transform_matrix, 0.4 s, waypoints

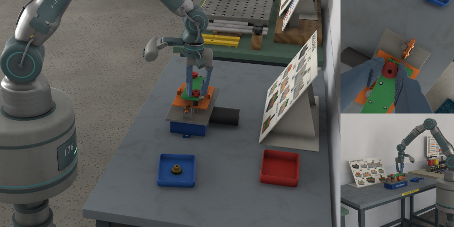R 521 195 146, 0 0 -100, -97 -24 0, 26. Base. Camera 867 -1450 941, -22 86 -46, 97 26 2
matrix: 0.242 -0.970 -0.004 0.521 -0.970 -0.242 0.004 0.195 -0.005 0.003 -1.000 0.146; gripper: 0.026
base: 0.000 0.000 0.000

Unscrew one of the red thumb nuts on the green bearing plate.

matrix: 0.942 -0.336 0.000 0.531 -0.336 -0.942 -0.006 0.189 0.002 0.005 -1.000 0.147; gripper: 0.000
